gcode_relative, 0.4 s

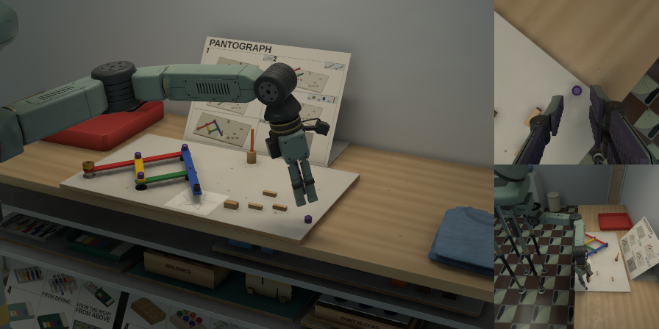R 603 -541 88, 15 -21 -97, -82 -57 0, 31. Base. Camera -768 -976 753, 85 35 -39, 38 -92 0

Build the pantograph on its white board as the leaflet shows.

G91 G1 X4.9 Y-6.6 Z-40.7
